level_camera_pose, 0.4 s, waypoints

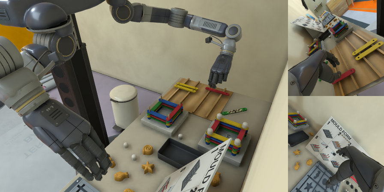R -153 344 280, 0 100 0, 90 0 -43, 96, tips 15 -12 123, 21 106 124, 4 106 125, -13 107 122, -28 104 102. L 297 547 830, -1 100 -1, 59 1 81, 21, tips 15 -29 124, 24 -64 125, 7 -65 125, -10 -40 66, -21 -39 59. Base. Camera 1397, -4 58 81, 100 7 0
R462586320500600500590500457096t500500500i500500500m500500500r500500500l500500500 L574637458499600499559501581021t500500500i500500500m500500500r500500500l500500500 B500500500

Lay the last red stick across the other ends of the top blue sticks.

L578645461500600500559500580021l499500500
